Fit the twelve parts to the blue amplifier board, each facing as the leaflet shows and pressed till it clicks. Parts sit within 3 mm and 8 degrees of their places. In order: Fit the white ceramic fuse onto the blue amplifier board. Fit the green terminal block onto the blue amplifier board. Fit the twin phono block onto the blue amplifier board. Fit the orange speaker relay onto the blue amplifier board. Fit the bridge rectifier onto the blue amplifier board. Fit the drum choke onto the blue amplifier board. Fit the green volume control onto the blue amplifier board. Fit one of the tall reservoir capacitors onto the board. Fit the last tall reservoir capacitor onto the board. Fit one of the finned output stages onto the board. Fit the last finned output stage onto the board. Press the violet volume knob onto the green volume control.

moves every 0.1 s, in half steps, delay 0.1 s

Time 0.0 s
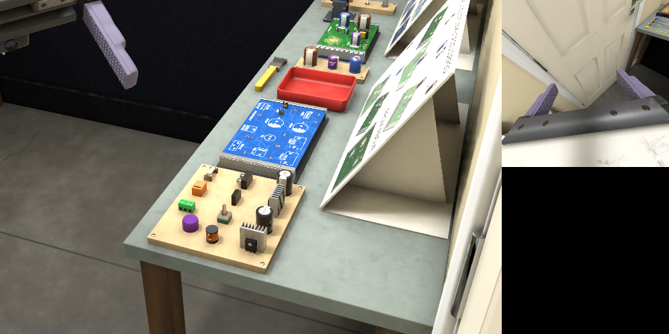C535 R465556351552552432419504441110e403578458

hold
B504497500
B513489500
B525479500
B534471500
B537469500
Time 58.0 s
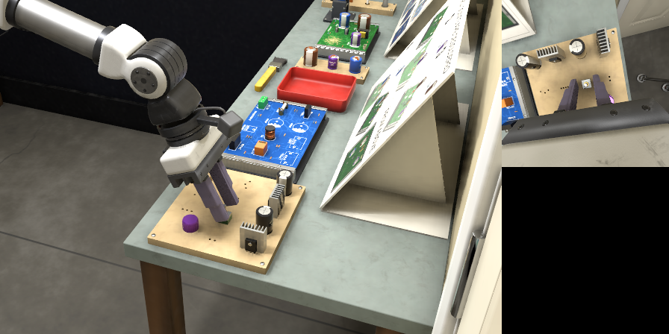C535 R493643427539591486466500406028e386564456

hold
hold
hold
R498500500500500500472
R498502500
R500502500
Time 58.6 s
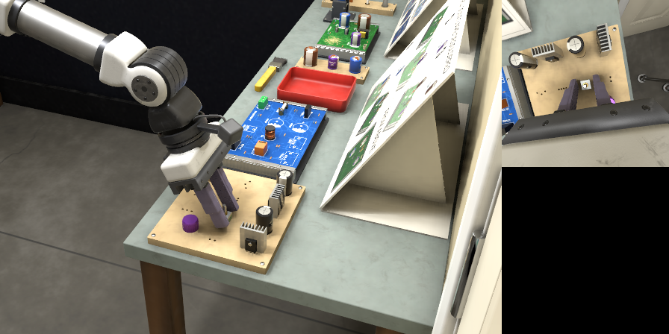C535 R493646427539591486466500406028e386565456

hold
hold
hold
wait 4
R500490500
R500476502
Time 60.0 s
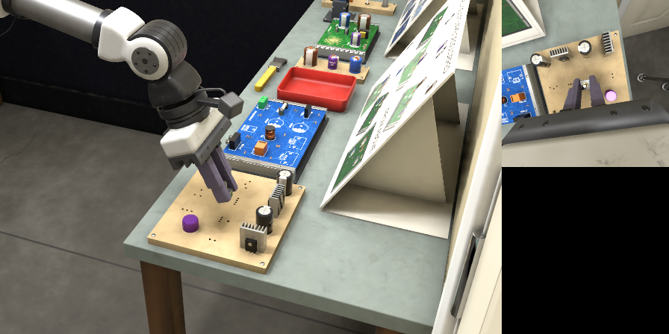C535 R493637431539591486466500406016e384560455

R504512534
R500514514
hold
hold
R500500500
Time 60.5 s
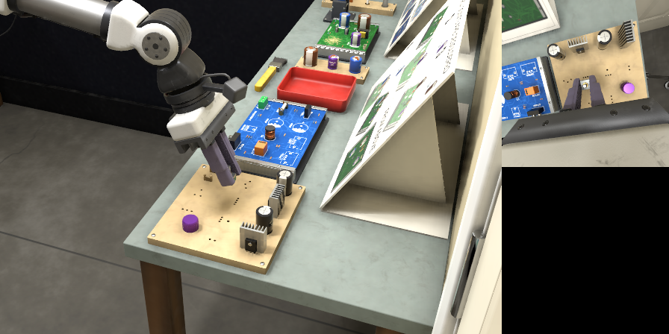C535 R494637439539591486466499406016e384562455

hold
R502492508
R504486518
R506484538
R509486560
R513492584
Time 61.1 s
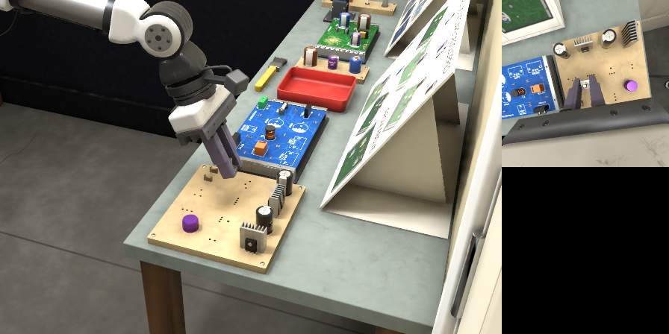C535 R495635443539591486466500406016e384562455

R517498602
R519500614
R519500620
R517500616
R517502606
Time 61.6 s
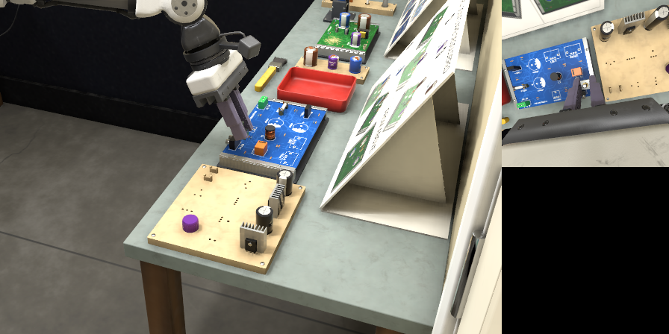C535 R500634472539591485466499406016e392568457

R513514576
R509526546
R502530522
R500526508
hold
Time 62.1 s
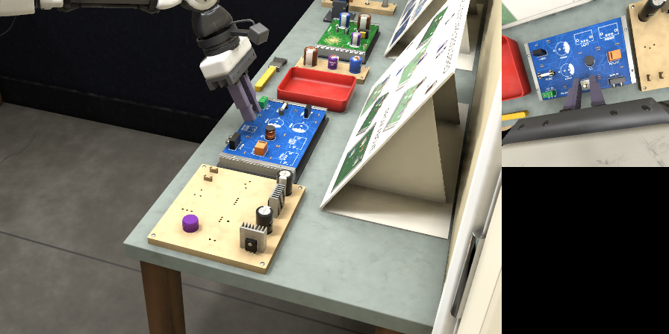C535 R502638486539591486466500406016e397573458

R500504498
R500500500
hold
hold
R500504498
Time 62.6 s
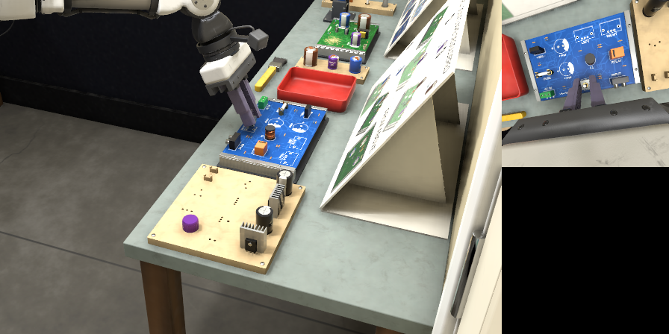C535 R502640486539591486466500406016e398573458

R500510498
R500514500
R500516500
R500512500500500502500
hold
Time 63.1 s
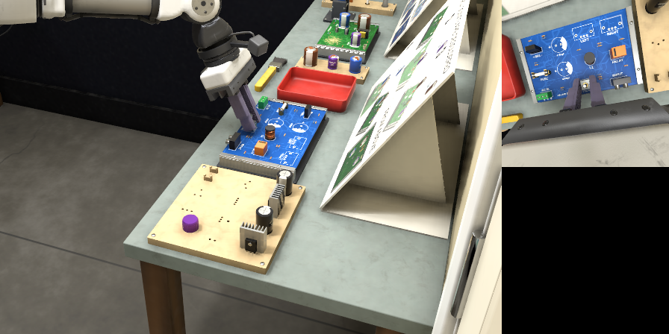C535 R502642486539591486466500406016e398575458

hold
R500510500
R500514500
R500520500
R500522500
R500512500
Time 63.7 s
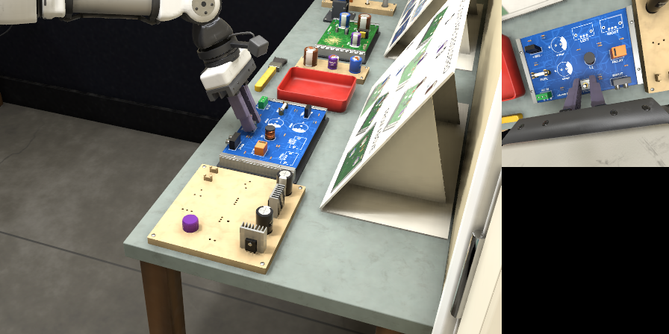C535 R502642486539591486466500406016e398575458

R500502500
R500498500
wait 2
R500500500
R500502500500500500510
R500502500500500500508
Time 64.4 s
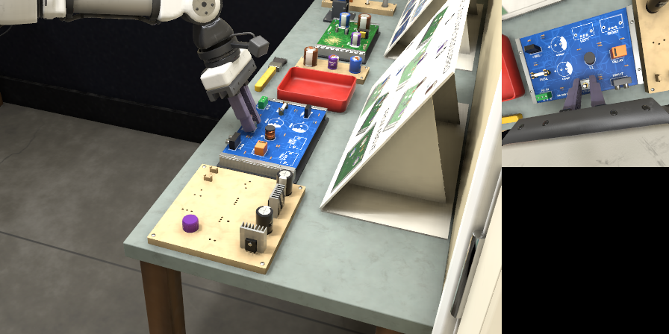C535 R502642486539591486466500406016e398575458

hold
hold
hold
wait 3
R500484500
R500466500
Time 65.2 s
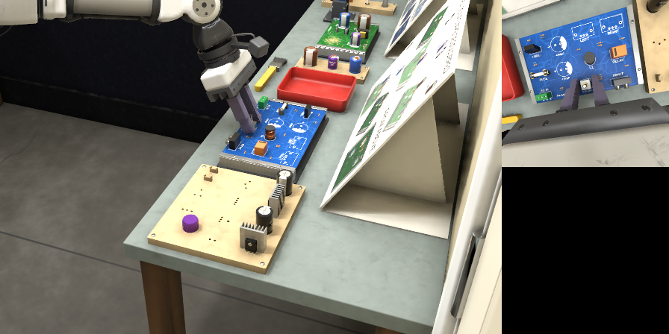C535 R502643486539591486466500406024e398575458

R502444498500498500500
R504436490500492500512
R516452460500468500500
R527480426500444500500
R533496406500434498500e500412488
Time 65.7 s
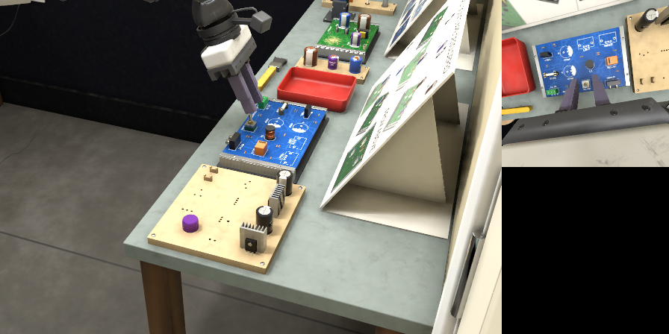C535 R503631483540591490475500403033e396567458

R531500408500434498500e524408488
R529500412500436498500e538426490
R529502412500436498500e542476499
R527504414500436498500e552500503
R525510424498440498500
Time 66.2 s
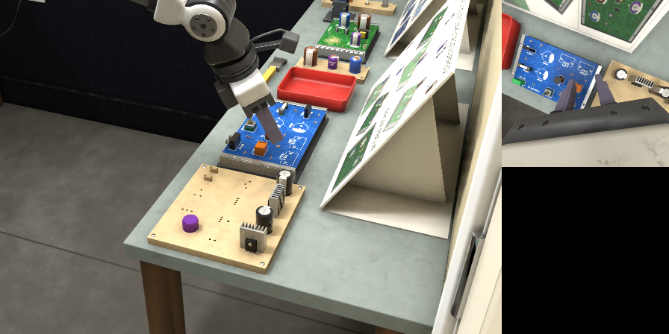C535 R511631460540591514531501405036e402550456

R521516438500450498500
R513524458500466498500
R508524476500482500500
R502516490498492500500
hold
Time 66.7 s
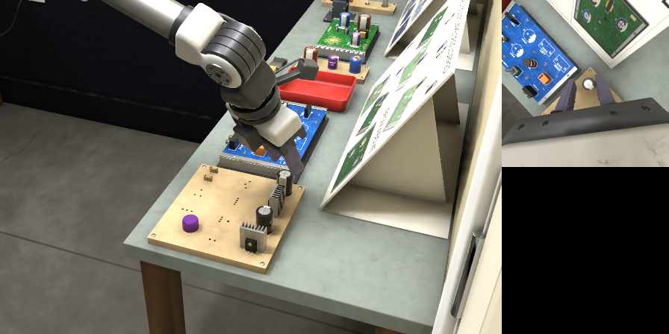C535 R515635446533590527564500423036e415551456

hold
R500500500
R500504500
R500516500
R500530500
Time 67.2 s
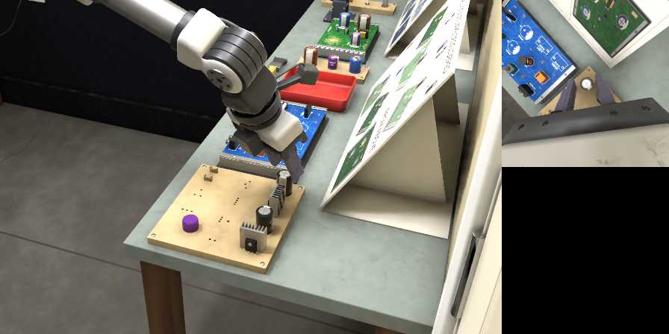C535 R515637445533590527564500423036e415552457

R500532500
R500528500
hold
hold
hold
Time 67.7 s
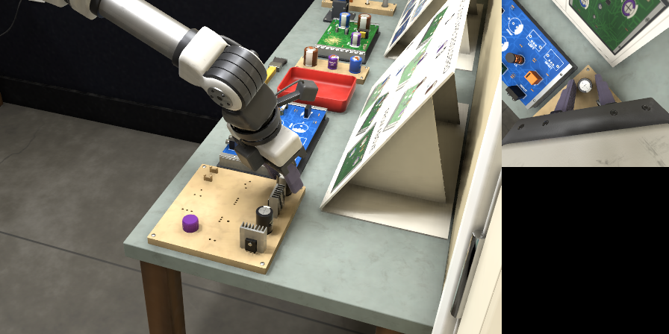C535 R515642445533590527564500423036e417556457

R500502500500498502464
hold
R500502500500500500500
hold
hold
hold
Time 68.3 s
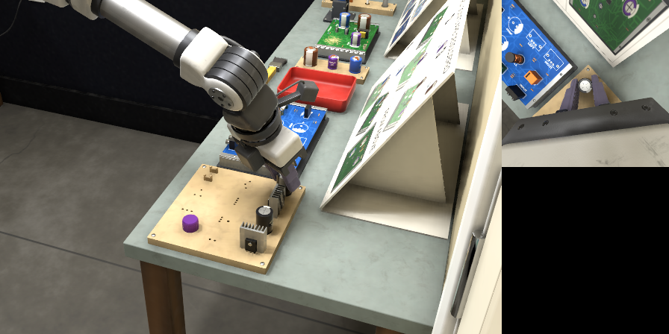C535 R515643445533591527565500424023e417556457

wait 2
R500488500
R500476502
R502456508
R504448520
R511458554
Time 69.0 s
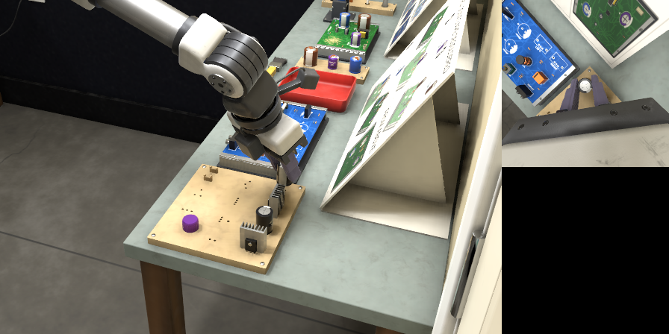C535 R515637446533590527565500424023e416554457

R517478588
R523492614
R523496620
R521500616
R519502608
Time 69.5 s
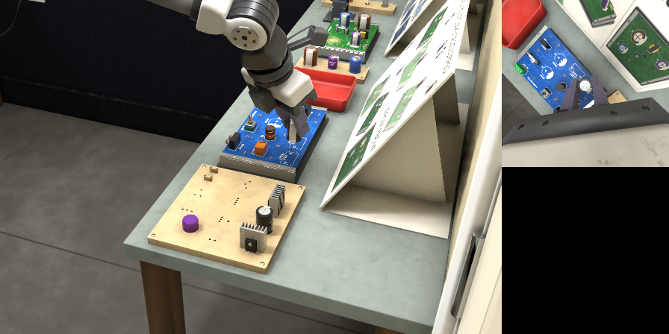C535 R521632471532591527565500424023e414554457

R517510590
R515516568
R508520540
R504520520
R502512506
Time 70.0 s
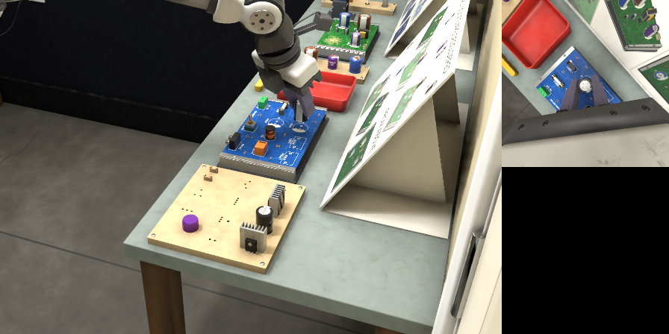C535 R524635489533591527565500424023e418561458

hold
hold
R500506498
R500512498
R500520498
R500524500
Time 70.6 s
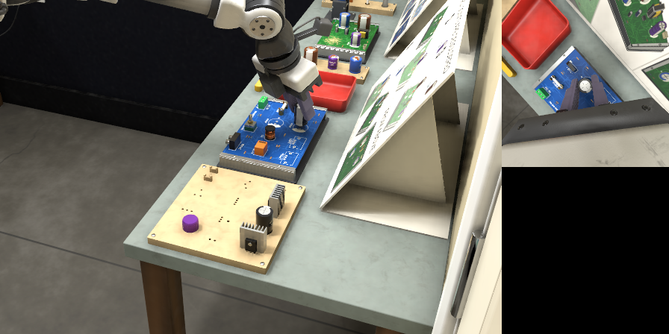C535 R524638489533590527565500424023e419562458

R500520500
R500518500
hold
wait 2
R500516500
R500522500
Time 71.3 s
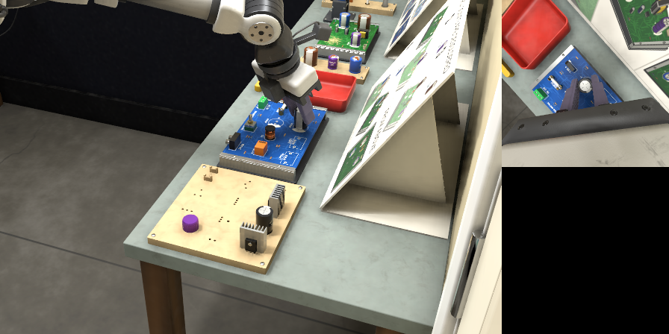C535 R524639489533590528565500424023e419563458

R500524500
R500512500
R500500500
R500498500
hold
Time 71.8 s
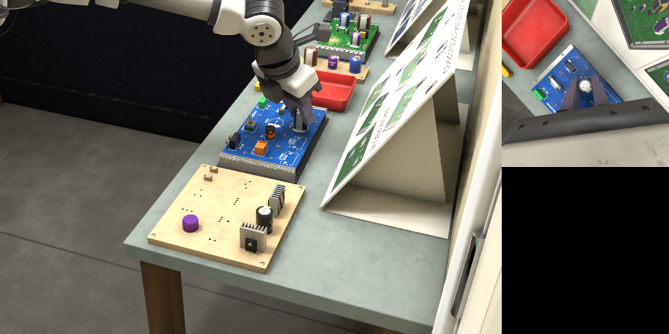C535 R524640489533590528565500424023e419563458

hold
hold
R500500500500500500510
R500502500500500500509
hold
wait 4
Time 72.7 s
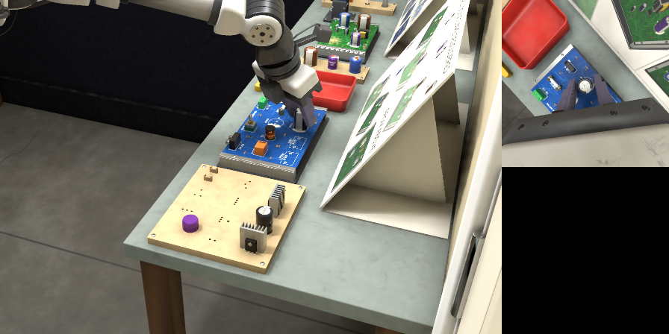C535 R524640489533590527565500424032e419563458

hold
R500482500
R500464498500502500500
R498452490500510500500
R494454474500522500504
R487470446500548502500
R481486420500572502500
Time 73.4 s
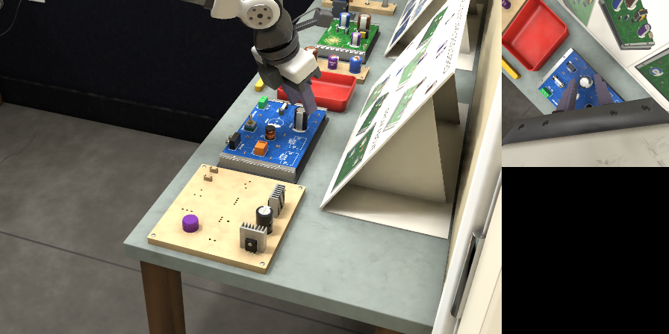C535 R524632487535590525559500419032e416559458

R477500404498584502500
R475502400498586500500
R477502400498588500500
R475502400498588502500
R477500398498588502500
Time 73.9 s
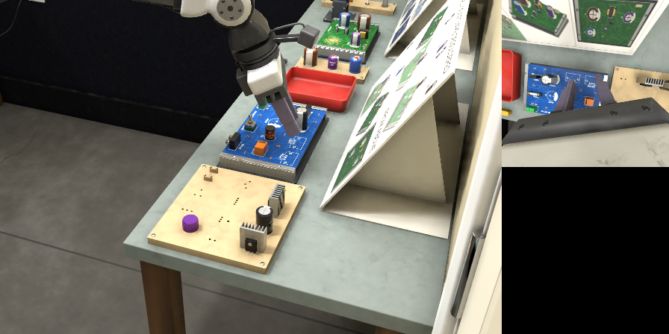C535 R518630464542591498493500400036e404563459

R475502398500588502500
R475502400500588502500
R475502400500588502500
R477506404500584502500
R477510410500578500500
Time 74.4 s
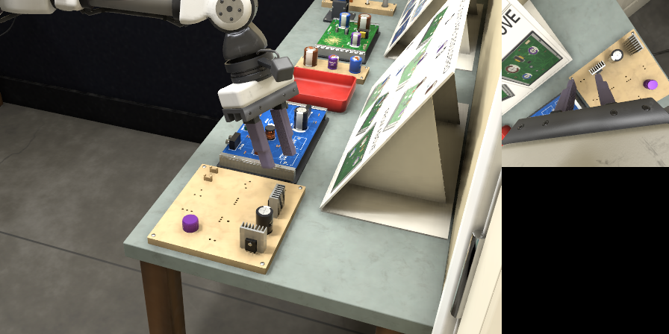C535 R511630439527592470426500433036e405570459

R481516426498566500500
R485520440498552502500
R490524464500532502500
R494524480500516500500
R498516492500506500500
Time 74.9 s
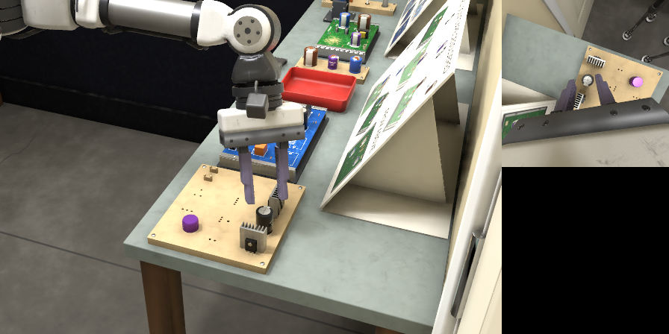C535 R506634422508592461402500480036e413574459

hold
hold
hold
R500514502
R500528502502500500500
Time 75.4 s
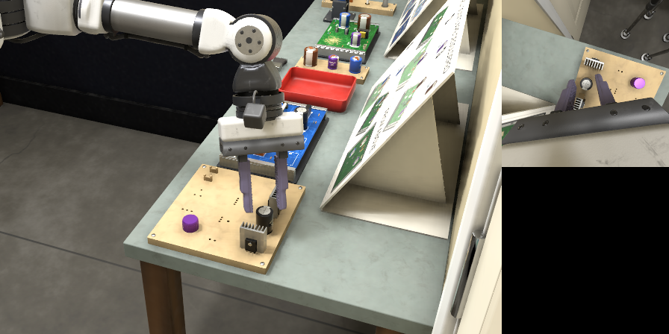C535 R506636421507592461402500482036e413576459

R500534500
R500526500
R500514500
hold
R500500500
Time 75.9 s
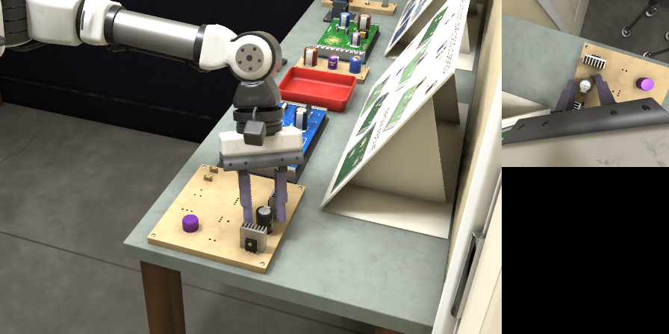C535 R506642421507592461402500482036e414578459

R500500500500500500464
hold
R500502500
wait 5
R500488500
R500472500
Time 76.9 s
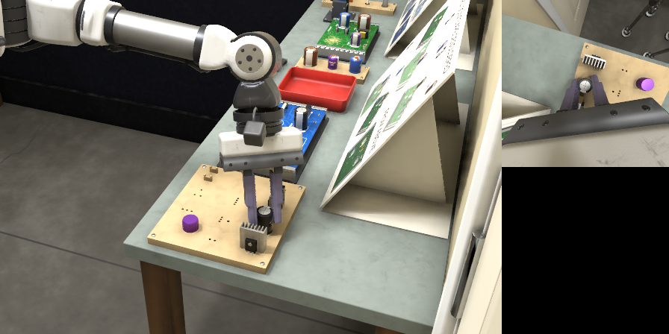C535 R506642421507592461402500482023e414578459

R500448500
R500434504500494500500
R502434526500468500500
R505448550500438500500
R507468570500416500500
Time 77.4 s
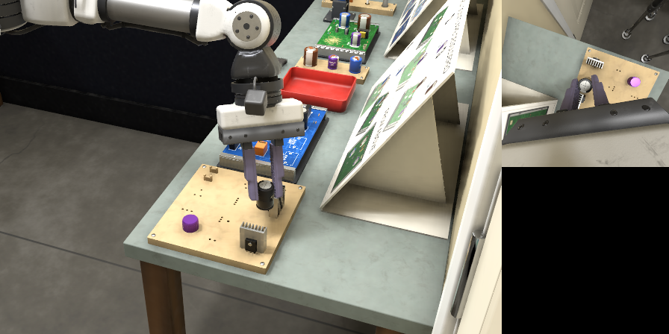C535 R506630423510592462403500474023e411572459

R507486580500404500500
R509496584500398500500
R507498582500398498500
R507498582500398498500
R505498584500398500500
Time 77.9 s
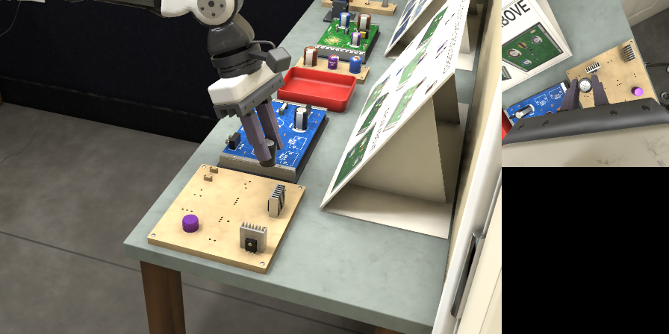C535 R509626442534592482454500411023e399563458

R507498584500398500500
R507500582500398500500
R507500582500396500500
R505500582500396500500
R505500582502396500500
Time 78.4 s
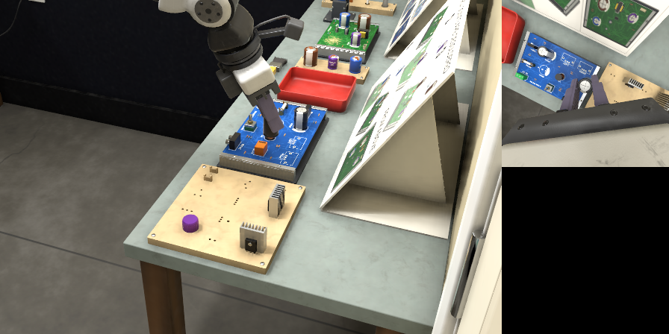C535 R510626463536592515541499409023e402550456

R505500582502398500500
R505500580500398500500
R505500580500398500500
R503502574500404502500
R503508564500414502500
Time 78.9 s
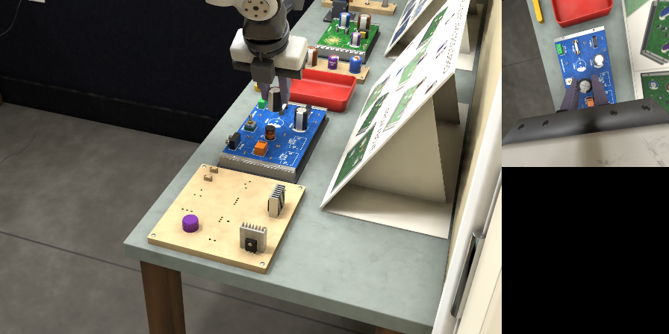C535 R512626484510592538597499476023e419548455

R500532540500446502500
R500554516500476500500
R500554502
R500538498500500500500
R500518498
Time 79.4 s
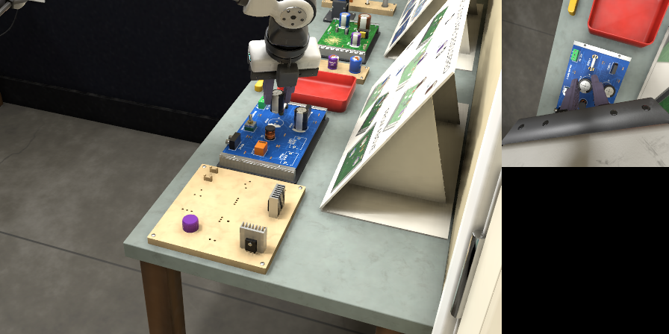C535 R512634494493592538598500517023e431555455

hold
hold
R500506500
R500512500500498500500
R500520500
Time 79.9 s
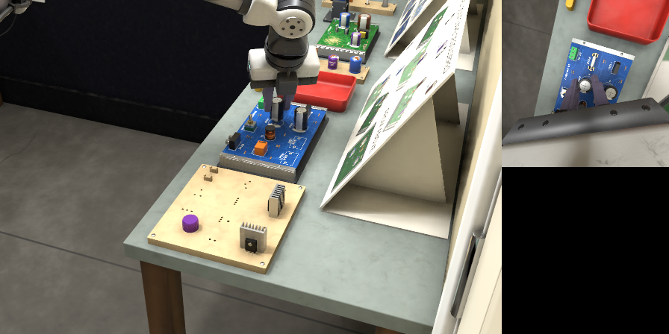C535 R512637494493592538599500517023e432556455

R500524500
R500522500
hold
hold
hold
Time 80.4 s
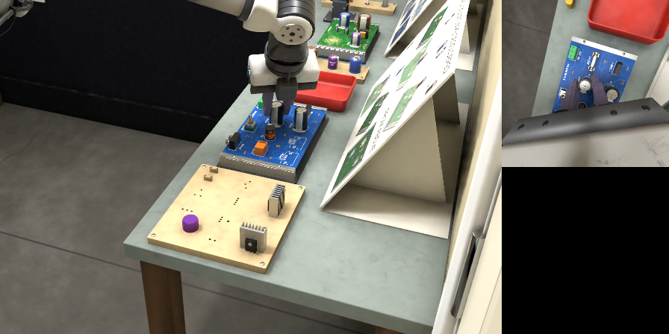C535 R512639494493592539598500518023e432557455

hold
R500512500
R500518500
R500520500
R500510500
R500500500
R500498500
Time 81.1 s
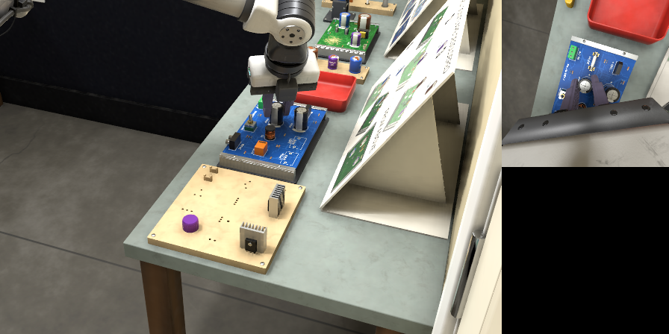C535 R512639494493592539598500518023e432558455

R500498500500500500500
hold
hold
R500500500
R500500500500500500510
R500502500500500500509
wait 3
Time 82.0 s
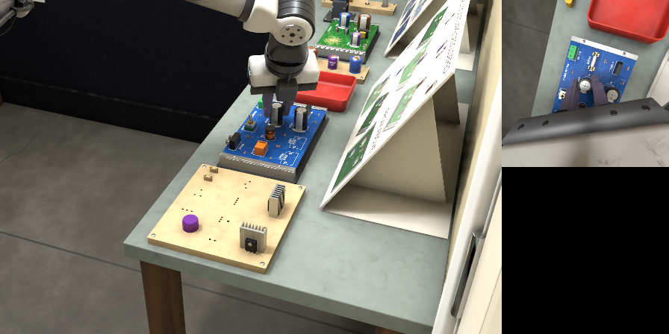C535 R512639494493592539598500518029e432558455

hold
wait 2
R500480500
R500462496
R500450472500506500500
R499456442500516500492
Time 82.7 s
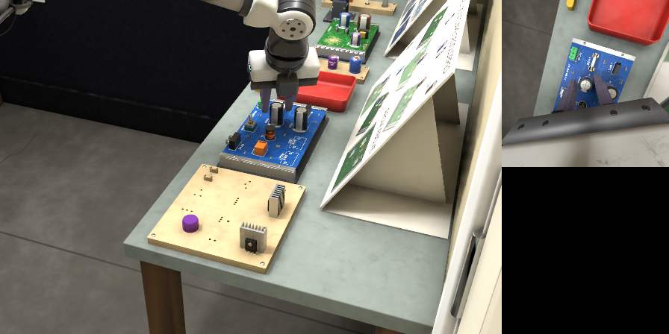C535 R512636494493592539598500518032e432556455

R501472404500526500500
R500490376502532500500
R502500358502536500500
R500502354500536500500e490494500
R498502360500534500500e494514506
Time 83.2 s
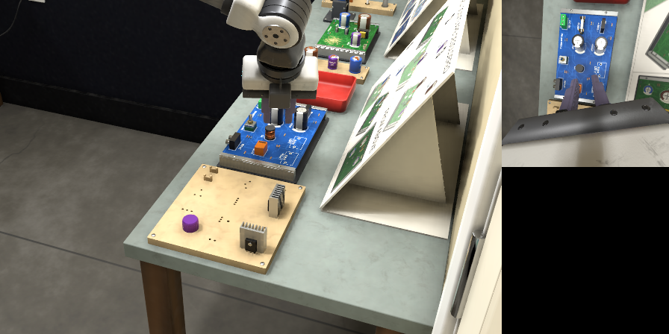C535 R512630469502591541600500495024e426546453

R498504370500532500500e510514502
R501512390500528500500
R501520412500522502500
R501526444500514500500
R500526472498508500500
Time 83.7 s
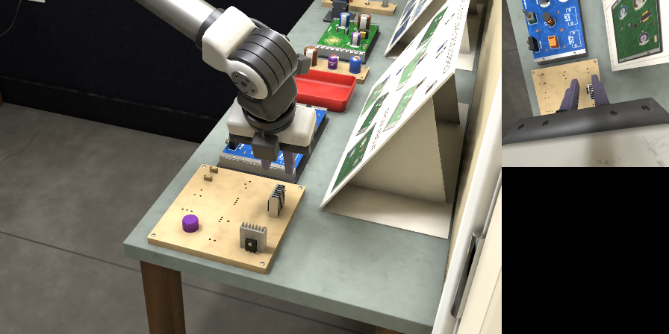C535 R511632438513591540595500469024e428548454

R500518490
hold
hold
hold
R498512500
R498522500
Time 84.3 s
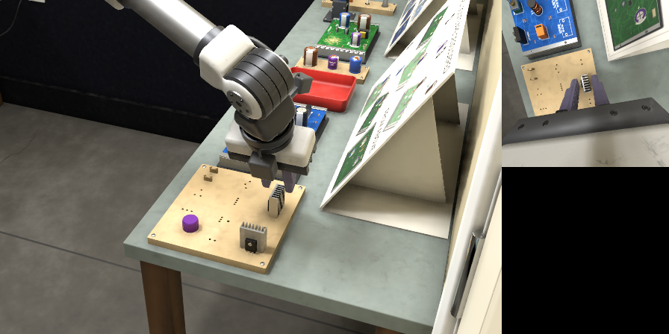C535 R511636434514591539594500466024e430550454

R500524500
R500518502
R500510500
R500504500
hold
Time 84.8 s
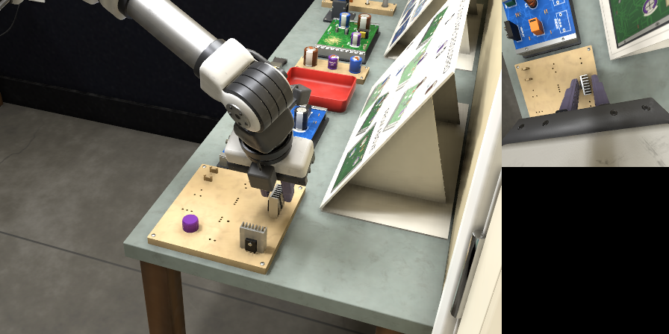C535 R511640434514591538594500466024e431552454

R500500500502500500476
R500500500
hold
hold
hold
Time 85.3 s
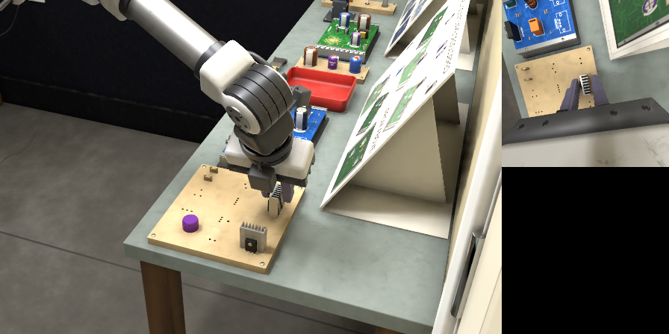C535 R511640434514591539594500466016e431552454

hold
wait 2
R500490500
R500476502
R502458508
R504452518
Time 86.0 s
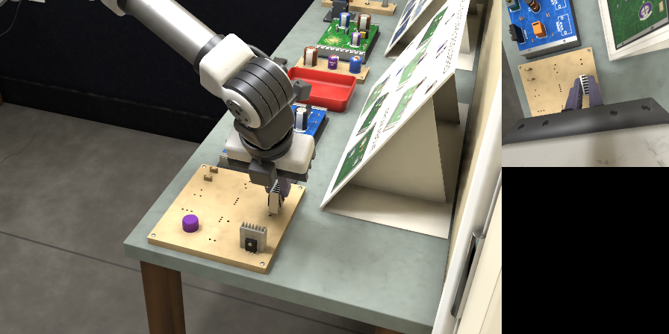C535 R511637435514591539594500466012e431551454

R511464552
R517484586
R521496604
R521502602
R519506586
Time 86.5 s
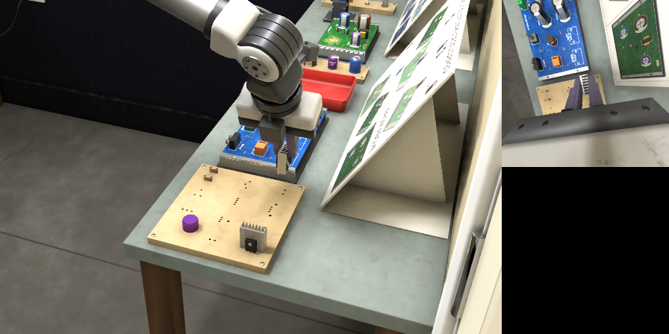C535 R515631452514591539594500466012e426549454

R515510568502500500500
R509516542
R504516522
R502510508
hold
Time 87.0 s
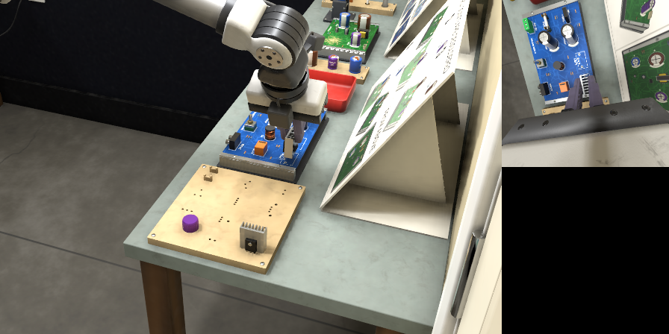C535 R518634465514591539594501466012e425553455

hold
hold
R498506500
R498510500
R500514500
R500514500
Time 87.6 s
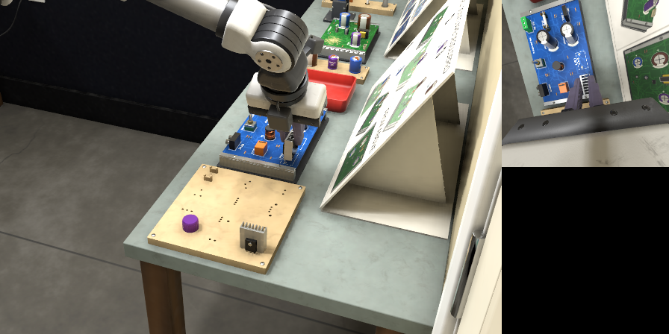C535 R518636465514591539594500466012e425554456

R500512500
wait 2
R502508500
R504504500
R502502498
R502502498500500498500
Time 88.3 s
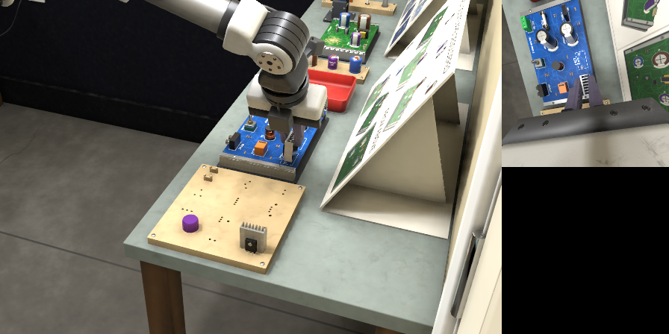C535 R518636465513591540594501466012e426554456

R498500500
R498500500
R498504502
R500508500
R500506500
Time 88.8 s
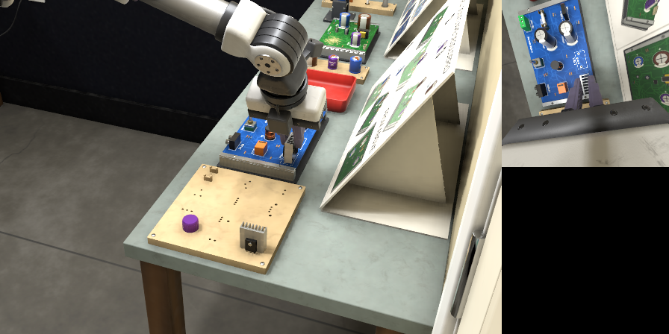C535 R518637465514591540594500466012e425554456

R500504500
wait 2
R500508500
R500514500
R500520500
R500522500
R500510500
